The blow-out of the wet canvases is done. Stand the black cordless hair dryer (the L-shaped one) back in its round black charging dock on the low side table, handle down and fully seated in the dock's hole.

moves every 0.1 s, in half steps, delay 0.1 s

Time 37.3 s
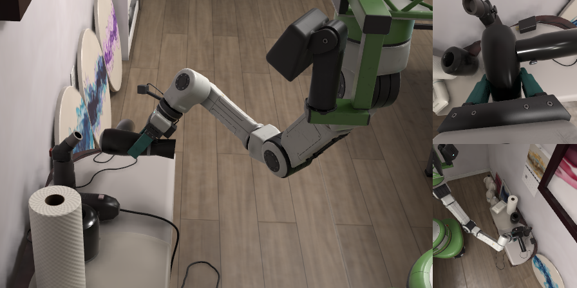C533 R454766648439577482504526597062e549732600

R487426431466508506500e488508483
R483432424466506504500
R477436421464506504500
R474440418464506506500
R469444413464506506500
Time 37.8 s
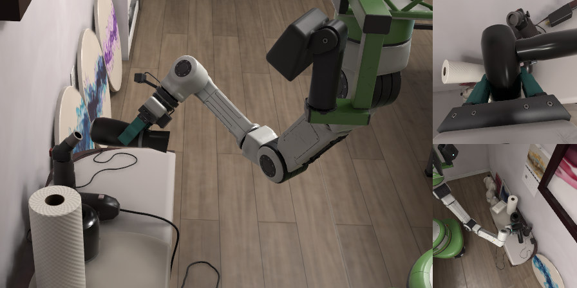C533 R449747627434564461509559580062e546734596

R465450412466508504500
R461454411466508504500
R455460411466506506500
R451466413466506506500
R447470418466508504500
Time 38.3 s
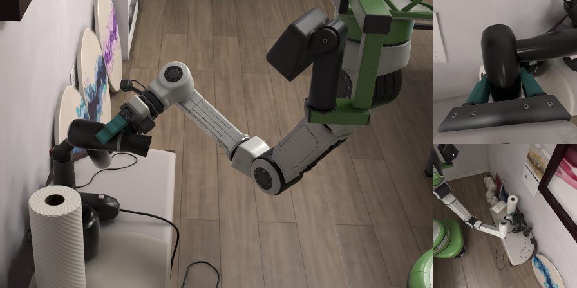C533 R439737605430548448511580559062e543736589

R446476422466508504500
R451484435470506503500
R460490452477506503500
R477492476
R493496494497502503500
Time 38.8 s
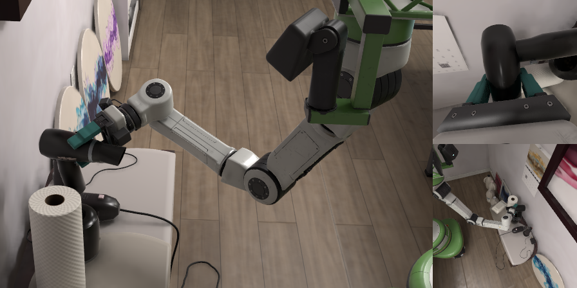C533 R426733588426532442513593535062e538738582

R500496502
hold
R502496499
R509496486497500503500
R517498469491500504500
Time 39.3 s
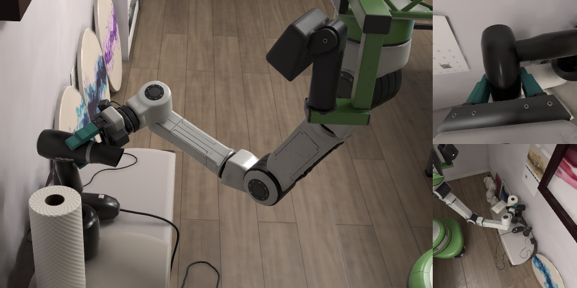C533 R427733588425531442512593534062e538738581

R520504459486500505500
R519508463486502507500
R515512473488502507500
R508512481490502506500
R503512488
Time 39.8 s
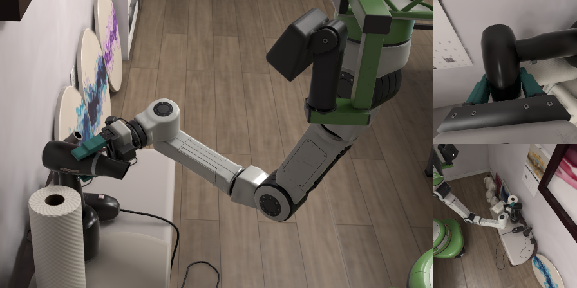C533 R431736579423521440508597523062e545743573

R500512492
R496508489
R497506487500500502500
R500504498493500504500
R507508516484498507500
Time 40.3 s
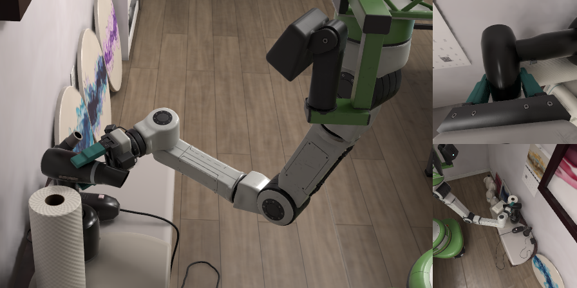C533 R430738577423520440507597522062e546744572

R509520525480498506500
R508532527480500506500
R507544522484500507500
R504552517488498506500
R502552509493498503500
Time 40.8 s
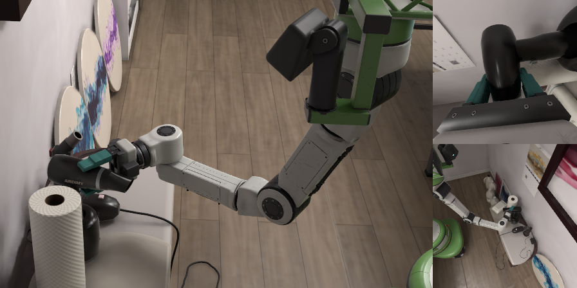C533 R432747583422506438502600508062e546744572

R501546502
R500536500
R500524500
R500516500
R500510500
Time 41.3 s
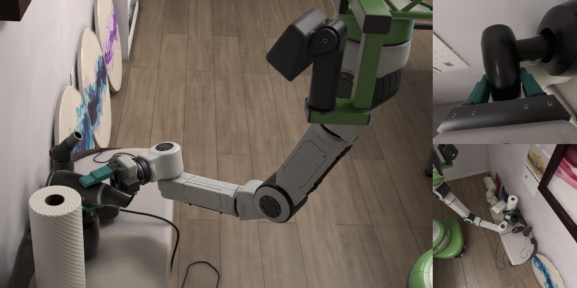C533 R432758583423505437502600506062e544743573

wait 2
R500504500500500498525
R502502500
R514502511
R531500524
R554496543
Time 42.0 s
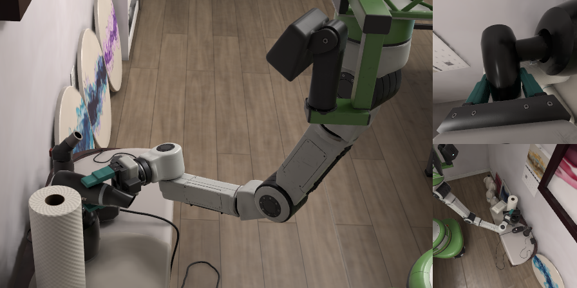C533 R434758585423504437501600506064e544743573

R569492557
R576488561
R575484558500500500500
R566480552
R554480543
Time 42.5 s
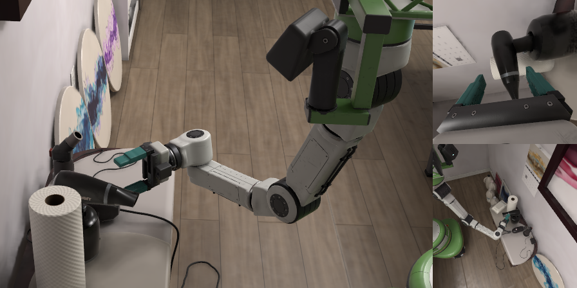C533 R452755599422505438502600506087e552745574

R531488524
R512496509
hold
hold
hold
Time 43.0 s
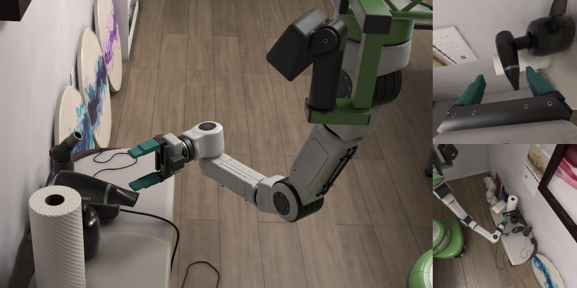C533 R458753604422505437502600506087e554745576

hold
hold
hold
hold
hold
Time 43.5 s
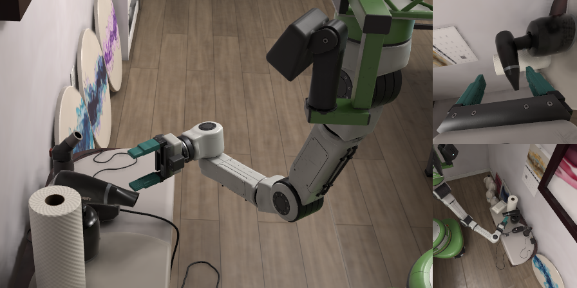C533 R458753604422505437502600506087e554745576

hold
hold
hold
hold
hold
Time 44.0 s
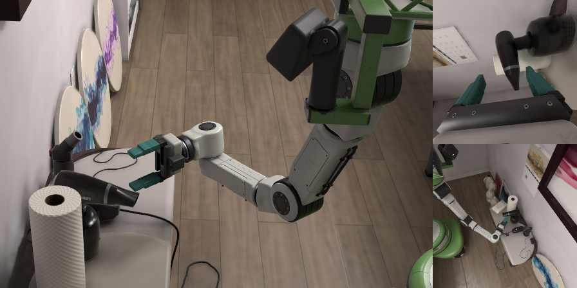C533 R458753604422505437502600506087e554745576

done
